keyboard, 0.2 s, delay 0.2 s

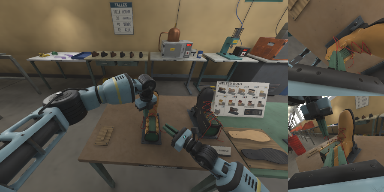R 124 461 327, -66 8 75, 75 1 66, 13. L 11 427 389, 0 100 -1, 83 0 55, 1. Base. Camera 614, 0 60 80, 100 0 0

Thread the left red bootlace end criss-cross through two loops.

R> a3 f2 w3 L> d14 f5 w7
